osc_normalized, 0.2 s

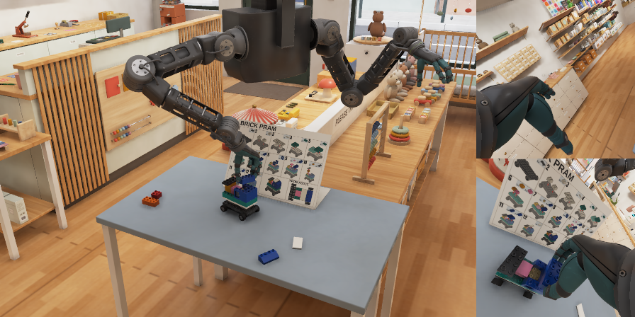R 230 -256 166, 13 -11 -99, -18 97 -13, 57, tips 15 9 125, 23 81 125, 6 81 125, -10 43 55. L 449 437 466, 34 -1 -94, -94 0 -34, 96, tips 15 12 123, 21 -106 124, 4 -106 125, -13 -107 122. Base. Camera 1546 -1054 959, -78 45 -42, 51 86 -2

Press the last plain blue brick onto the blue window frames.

[-0.093, -0.031, -0.046, -0.012, -0.004, 0.100, 0.11, 0.000, 0.000, 0.000, 0.000, 0.000, 0.000, 0.000, 0.000, 0.000, 0.000, 0.000, 0.000, 0.000, 0.000, 0.000, 0.000, 0.000, 0.000, -1.00, 0.000, 0.000, 0.000, 0.000, 0.000, 0.000, 0.000, 0.000, 0.000, 0.000, 0.000, 0.000, 0.000, 0.000, 0.000]
